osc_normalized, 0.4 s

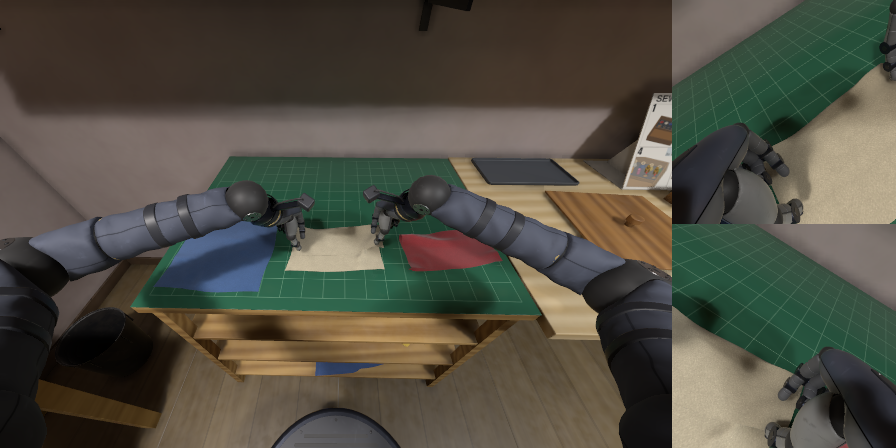R 559 -105 836, -11 21 -97, 99 8 -10, 14, tips 15 26 124, 16 68 126, 6 44 74, -10 41 66, -21 39 59. L 540 94 836, -12 -19 -97, -99 13 9, 15, tips 15 -26 124, 15 -68 126, 6 -44 74, -10 -40 66, -21 -39 59. Base. Head 0 45. Camera 131 0 1305, 71 0 -71, 0 -100 0

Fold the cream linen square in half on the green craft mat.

[-0.047, 0.000, -0.075, 0.007, 0.022, 0.005, 0.70, 0.000, 0.000, 0.000, 0.000, 0.000, 0.000, 0.000, 0.000, 0.000, 0.000, 0.000, 0.000, 0.000, 0.000, 0.000, -0.087, -0.001, -0.081, 0.004, 0.025, -0.004, 0.70, 0.000, 0.000, 0.000, 0.000, 0.000, 0.000, 0.000, 0.000, 0.000, 0.000, 0.000, 0.000, 0.000, 0.000, 0.000, 0.000, 0.000, 0.000, 0.000, 0.000]
